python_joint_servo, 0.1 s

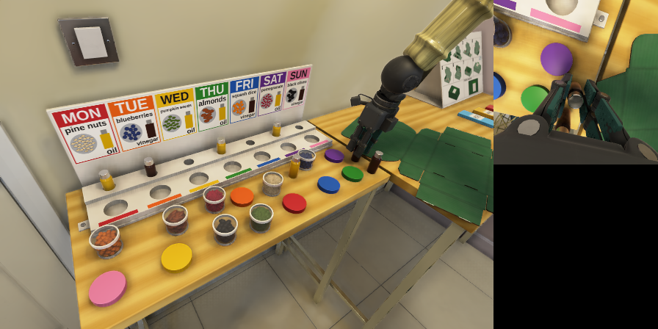R joints 152 34 -8 130 -79 -23 64, 554 -415 910, 14 -3 -99, -26 -97 0, 24. Torso joints 648. Base. Camera 389 300 1328, 51 -60 -62, -73 -68 5
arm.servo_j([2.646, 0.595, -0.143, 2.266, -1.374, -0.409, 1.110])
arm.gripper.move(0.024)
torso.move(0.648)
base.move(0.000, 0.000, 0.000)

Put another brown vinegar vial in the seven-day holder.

arm.servo_j([2.677, 0.612, -0.124, 2.253, -1.311, -0.455, 1.049])
arm.gripper.move(0.019)
